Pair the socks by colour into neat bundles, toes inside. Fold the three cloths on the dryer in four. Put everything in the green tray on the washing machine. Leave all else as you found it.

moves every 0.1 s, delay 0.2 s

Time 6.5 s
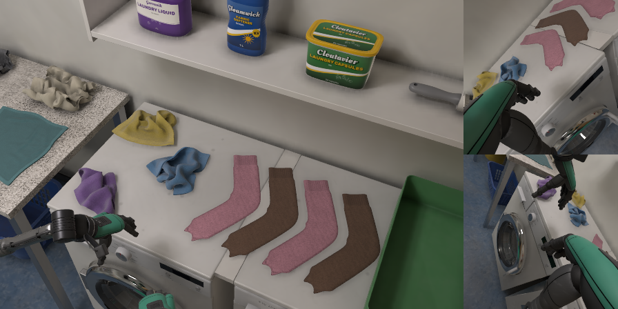C547 R458770362500600500464500593096t515488623i521606624m504606625r487607622l472604602e487754266 L428776420499600500437500423096t515512623i521394624m504394625r487393622l472396602e337767402

B515491499
B520488498
B523486498
B527484498
B530482498
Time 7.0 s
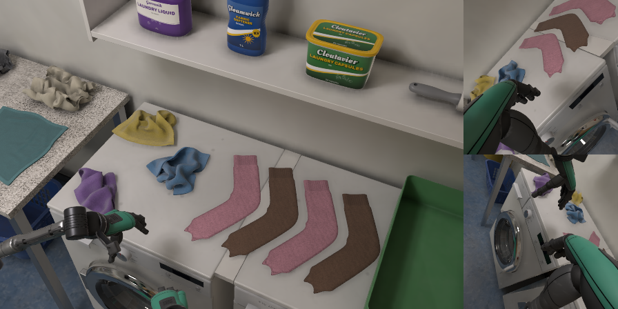C547 R466770365500600500465500594096t515488623i521606624m504606625r487607622l472604602e493754267 L436776422500600500436500423096t515512623i521394624m504394625r487393622l472396602e343767404

B533480498
B535478497
B538476497
B541475497
B542474497
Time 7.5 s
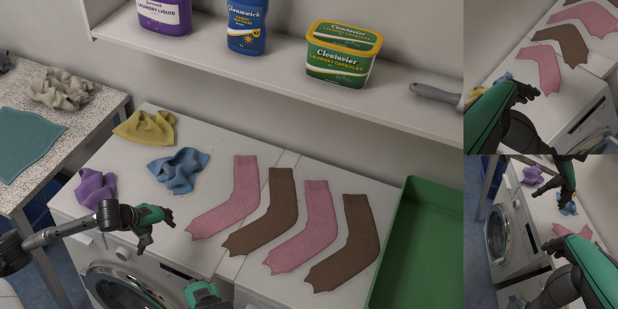C547 R485770370500600500466500594096t515488623i521606624m504606625r487607622l472604602e510754272 L455776428499600500436500423096t515512623i521394624m504394625r488393622l472396602e361767410

B543473497
B544473497
B545473497
B545473497
B545472497
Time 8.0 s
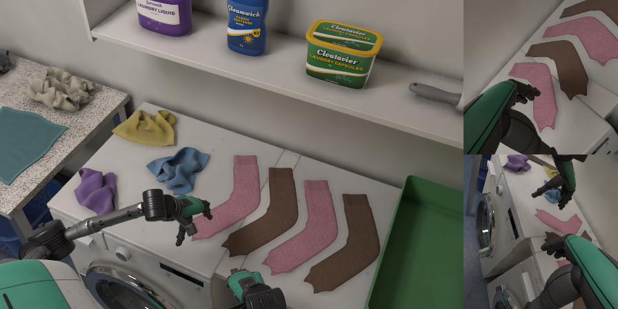C547 R510770377500600500467500594096t515488623i521606624m504606625r487607622l472604602e534754279 L481776435499600500435500424096t515512623i521394624m504394625r487393622l472396602e386767419

B544473497
B542474497
B540475497
B539476497
B537477497
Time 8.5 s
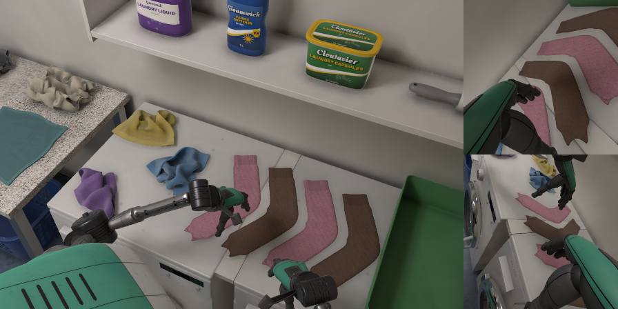C547 R537770385500600500468500595096t515488623i521606624m504606625r487607622l472604602e563754287 L509776443499600500434499425096t515512623i521394624m504394625r487393622l472396602e417767428

B534479498
B530481498
B527484498
B523486498
B520488499
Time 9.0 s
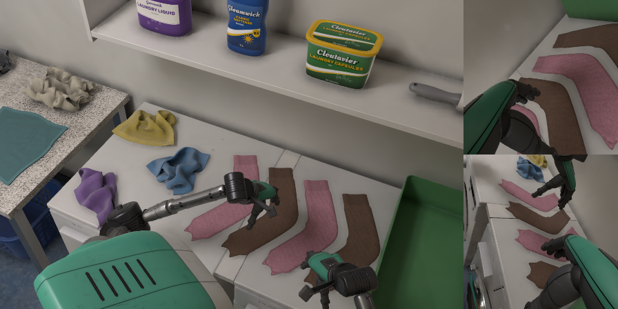C547 R555770389500600500468500595096t515488623i521606624m504606625r487607622l472604602e578754291 L528776448499600500434499425096t515512623i521394624m504394625r487393622l472396602e434767433

B516490499
B512493499
B507495499
hold
hold
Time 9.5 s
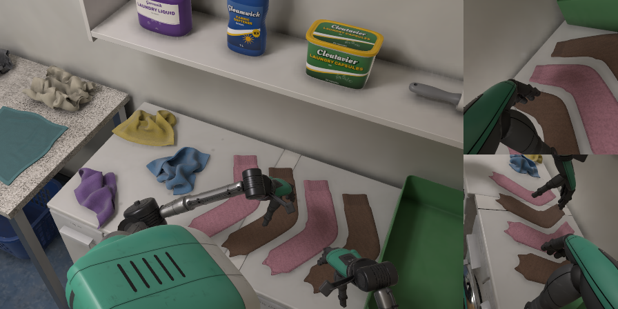C547 R565770392500600500469500595096t515488623i521606624m504606625r487607622l472604602e589754293 L538776451499600500433499426096t515512623i521394624m504394625r488393622l472396602e445767437

hold
hold
hold
hold
hold
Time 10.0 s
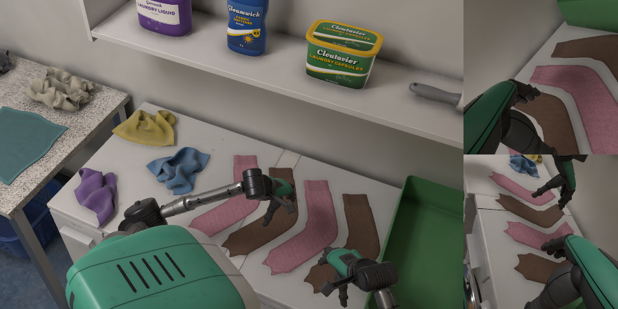C547 R565770392500600500469500595096t515488623i521606624m504606625r487607622l472604602e589754294 L538776450499600500433500426096t515512623i521394624m504394625r487393622l472396602e446767437

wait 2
R500499500 L500499500
Re501503502 Le502503502
Re503506504 Le504506503
R499499500e504509505 L500499499e506509505
Re505510506 Le507510506
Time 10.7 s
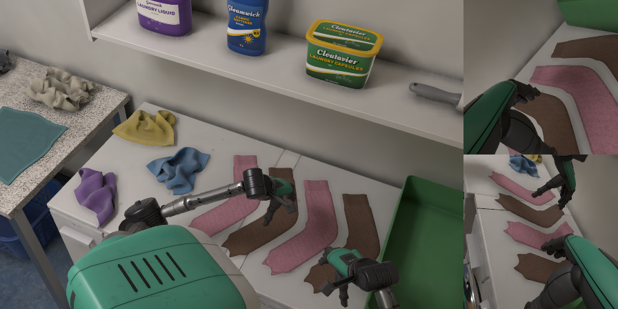C547 R565769392500600500469500595096t515488623i521606624m504606625r487607622l472604602e590754294 L538776451499600500433500426096t515512623i521394624m504394625r487393622l472396602e446767437

Re505512508 Le508511506
Re506514509 L499498500e510513507
R500498499e507515510 Le511515508
Re508517512 Le513516509
Re508517513 Le514515510
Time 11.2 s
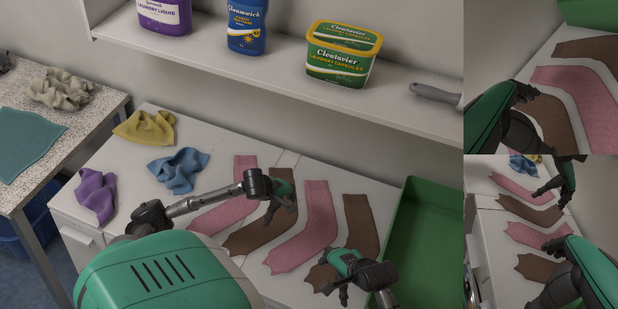C547 R565769392500600500469500595096t515488623i521606624m504606625r487607622l472604602e593761298 L538776450500600500433500425096t515512623i521394624m504394625r487393622l472396602e450774440

Re508517515 Le515515510
R499498500e509517515 Le515515510
Re509517516 Le516515510
Re509517517 Le514512512
Re509517517 L500499499e508504516
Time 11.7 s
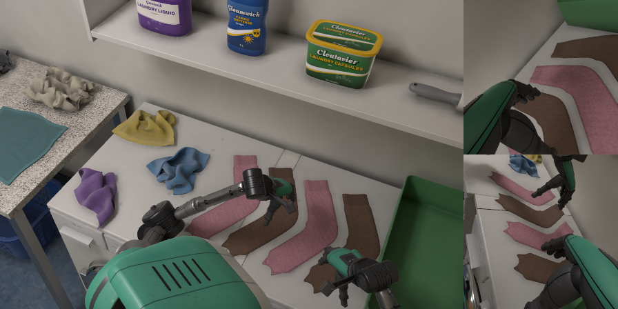C547 R565769392500600500469500595096t515488623i521606624m504606625r487607622l472604602e596768304 L538776450499600500433500425096t515512623i521394624m504394625r487393622l472396602e456781444

Re509516518 Le503498518
R499500499e508515517 L499500500e501496517
Re507513515 Le500496514
Re505510512 L500500499e500497511
R500500500e504507510 L500500499e500497508
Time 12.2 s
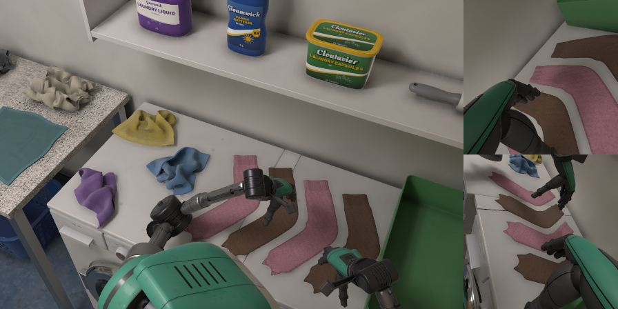C547 R565769392500600500469500595096t515488623i521606624m504606625r487607622l472604602e600777312 L538776450499600500433500425096t515512623i521394624m504394625r488393622l472396602e460783452

Re503506507 Le500499505
L500501500
hold
hold
hold
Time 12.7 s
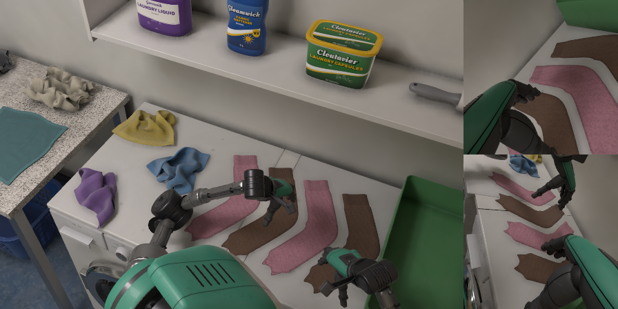C547 R565769392500600500469500595096t515488623i521606624m504606625r487607622l472604602e602780317 L538776450499600500433500425096t515512623i521394624m504394625r487393622l472396602e460782456

hold
hold
hold
R498501504500499500500t500505501i500495501m500494500r500495500l500496502 L503500504500503500500t500495501i500505501m500506500r500506500l500504502e497497502
R495503509500498500500t500511501i500489501m500489500r500489500l500492504 L507500508500505500500t500489501i500511501m500511500r500511500l500508504e495495503
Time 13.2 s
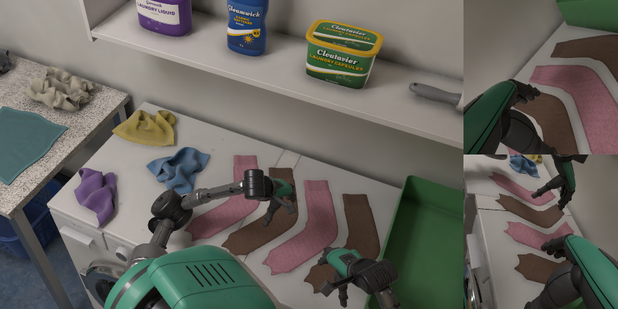C547 R565769392500600500469500595096t515488623i521606624m504606625r487607622l472604602e602780317 L538776450499600500433500425096t515512623i521394624m504394625r487393622l472396602e460782456

R491505515500496500500t500511501i500488501m500488500r500488500l500493504 L513502514500508500500t500489501i500512501m500512500r500512500l500507504e494492503
R489505520500495501500t500512500i500488500m500488500r500488500l500495502 L517502517500511499500t500488500i500512500m500512500r500512500l500505502e493490502
R487508523500494501500t500512500i500489500m500488500r500488500l501494503 L520504520500514499500t500488500i500511500m500512500r500512500l501506503e494491502
R485511525500493500500t500512500i500489500m500488500r500488500l501492503 L522506523500516499500t500488500i500511500m500512500r500512500l501507503e500496500
R484514526500493500500t500507500i500494500r500493500l500491502 L524509524500516499500t500493500i500506500r500507500l500510502e506501499
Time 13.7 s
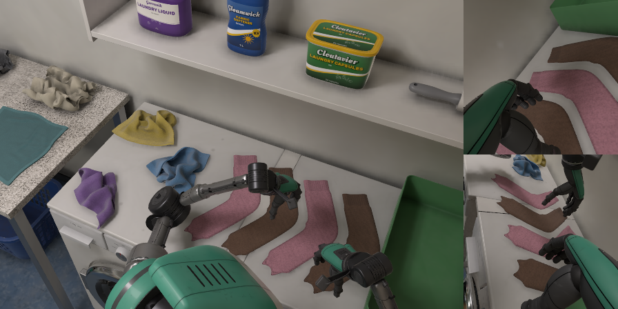C547 R562771397500600500464500593076t515501624i521591626m504593625r488593622l472596606e602781322 L543777455499600500426499433076t515499624i521409626m504408625r488407622l472404606e458779457

R485514526500493500500t500510500i500496500m500498500r500495500l500490501 L524509524500516499500t500490500i500504500m500502500r500505500l500510501
R486516525500494500500t500501500m500498500r500498500l500499500 L523511523500515499500t499500500m500502500r500502500l500501500
R486515524501494500500t500503500i500496500m500496500r500496500l500496500 L522512523500515499500t500497500i500504500m500504500r500504500l500502500
R486517523501494500500t501510498i500494499m500496499l500496500 L522513522501514499500t501490498i500506499m500504499l500504500e517507496
R486518522500494500500t502526495i500486498m500493499 L521514521501514499500t502474495i500514498m500507499r500502500e518505495
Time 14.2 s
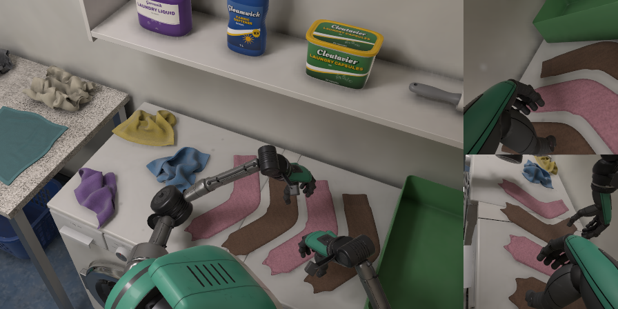C547 R555777410500600499454500589050t515515624i521580626m504581625r488581622l472584609e598783334 L554781467499600499411499455051t515485625i521420626m504419625r488420622l473416609e461778456

R487518522500495500500t500502500i500498500m500499500 L521515520500513500500t500499500i500502500m500501500
R487518522501495500500t499490502i500504501 L520514521500513499500t499509502i500496501l500501500
R487521520501495500500 L519516520501512499500t499514502
R487522519500495500500 L518518519501512499500
R489521517500496500500t500498500 L516519516500510500500
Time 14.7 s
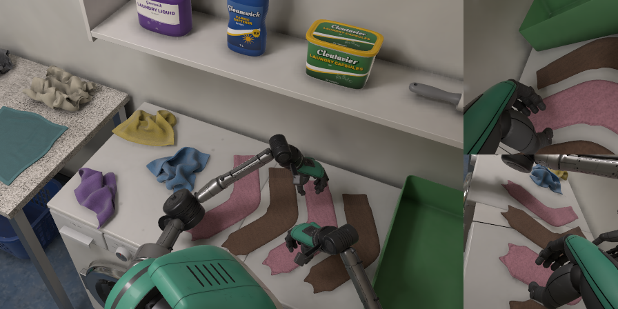C547 R548786421500600500445500584037t516523624i521574625m504576625r488578622l472580609e594786342 L565788478499600499402499478037t515477624i521426625m504424625r488422622l473420609e470779454

R491520514500496500500 L513518513500509499500
R493516510 L510514510501506499500
R495512507501498500500 L507510507501504500500
R497506504 L503505504501502500500
hold
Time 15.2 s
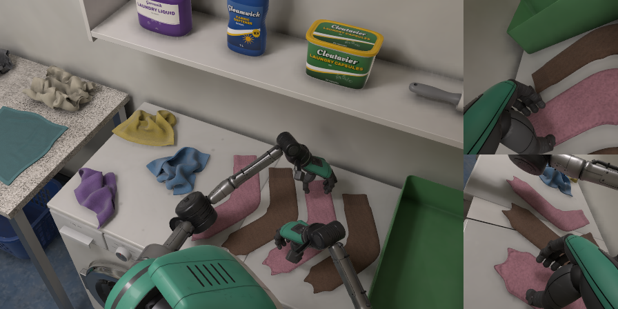C547 R542797430500600499439501579045t515517625i521577626m504577625r488578622l472580609e590791347 L572797486500600500400500496045t515483624i521423626m504423625r488422622l473420609e480778450

hold
hold
hold
Re502497499
Re508485494
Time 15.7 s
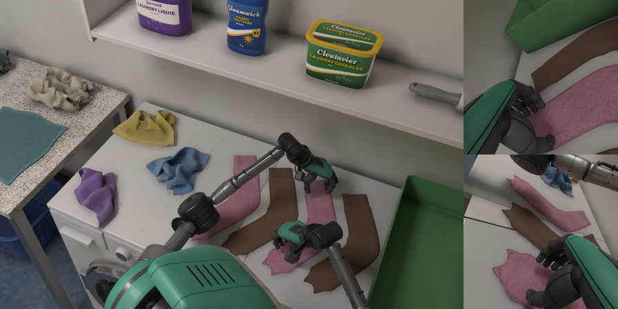C547 R542798430500600500438500579045t515517625i521577626m504577625r488578622l472580609e590792347 L573798487500600500400500497045t515483624i521423626m504423625r488422622l473420609e480778450

R500499500e514472490
Re515464488
Re512463488
R500498500e509462488
Re506462489
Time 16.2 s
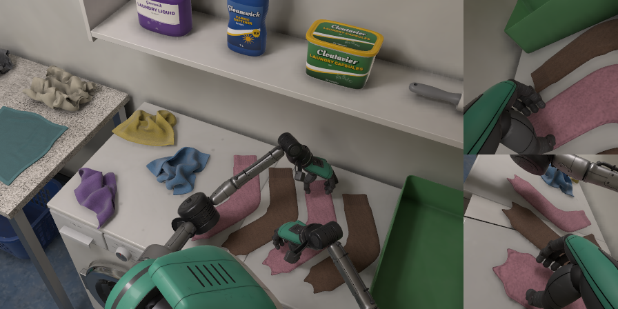C547 R542799430500600500438500579045t515516625i521577626m504577625r488578622l472580609e594782344 L573798487500600500400500497045t515483624i521423626m504423625r488422622l473420609e480778450

Re504464490
R499499500e501464492
R500499500e500475494
Re500487496
hold
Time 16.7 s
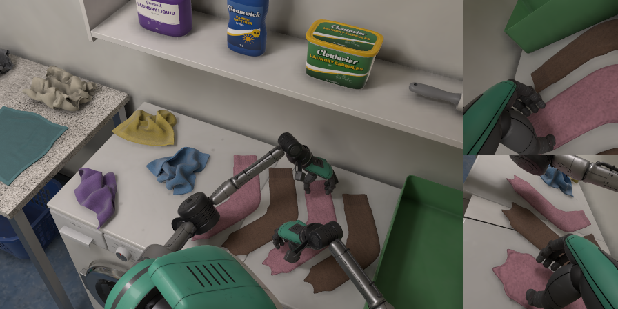C547 R542798430500600500439500579045t515516625i521577626m504577625r488578622l472580609e597764339 L573798487500600500400500497045t515483624i521423626m504423625r488422622l473420609e480778450

hold
hold
hold
R499503499 L500503500
R499507499 L500507500
R500510500 L500510499
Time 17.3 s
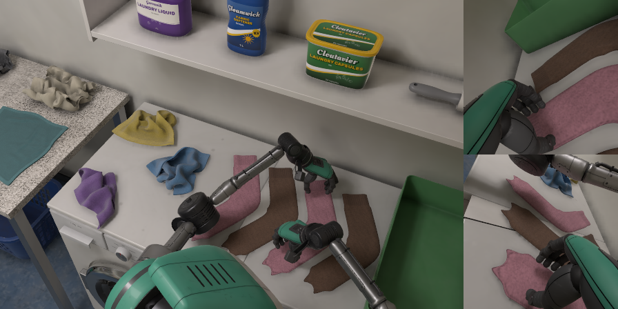C547 R542798430500600500439500579045t515516625i521577626m504577625r488578622l472580609e597760338 L573798487500600500400500497045t515484624i521423626m504423625r488422622l473420609e480778450

R500509500 L500509499
hold
hold
hold
hold
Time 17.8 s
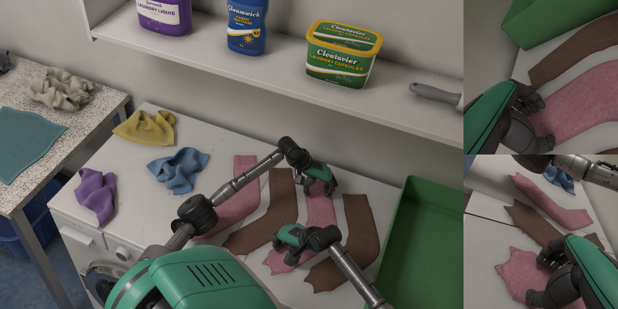C547 R542802430500600500438500579045t515516625i521577626m504577625r488578622l472580609e597762338 L573802486500600500400500497045t515484624i521423626m504423625r488422622l473420609e479780450

R500500500 L500500500
R500501500 L500501500
R500502500 L500501500
R499502500 L500502499
R499502499 L500503499
R500503499 L500503500
R500503500 L499503500
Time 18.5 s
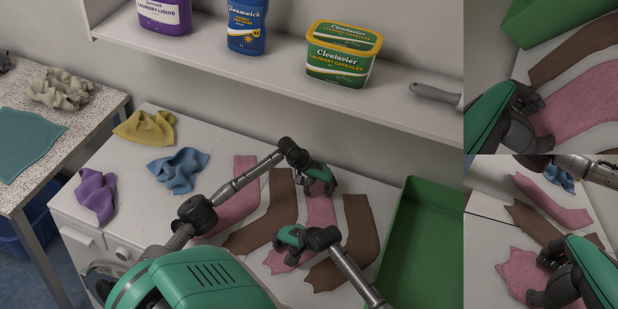C547 R542803430500600500439500579045t515516625i521577626m504577625r488578622l472580609e597762338 L573802486500600500400500497045t515484624i521423626m504423625r488422622l473420609e479780450

R500503500 L500502500
R500502500 L500502500
R500502500 L500501500
hold
hold
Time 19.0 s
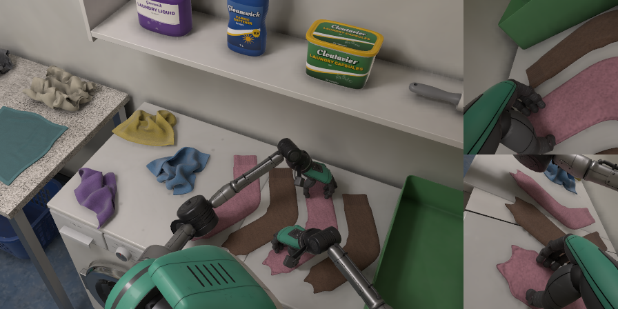C547 R542804430500600500438500579045t515516625i521577626m504577625r488578622l472580609e597763338 L573804487500600500400500497045t515484624i521423626m504423625r488422622l473420609e479781450

hold
L500500500
R500501499 L500502500
R500502499 L500503500
R500502500 L499503500
R500502500i500501499 L499503500
R500503500 L500503500
